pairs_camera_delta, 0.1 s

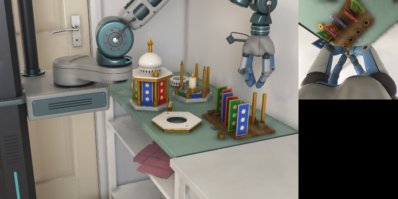R 357 -60 1329, 1 95 33, 96 -10 27, 17, tips 0 -18 157, 18 0 157, 0 18 157, -18 0 157. Base. Camera 1304, -1 -95 -33

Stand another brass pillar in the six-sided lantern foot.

position x=+0 y=+5 z=-2 rotation rx=+0.0 ry=+0.3 rz=-0.2 grip=+1 thumb thumb_x=+0 thumb_y=+0 thumb_z=+0 index index_x=+1 index_y=+0 index_z=+0 middle middle_x=+0 middle_y=+0 middle_z=+0 ring ring_x=-1 ring_y=+0 ring_z=+0 | base forward=+0 left=+0 turn_left=+0.0
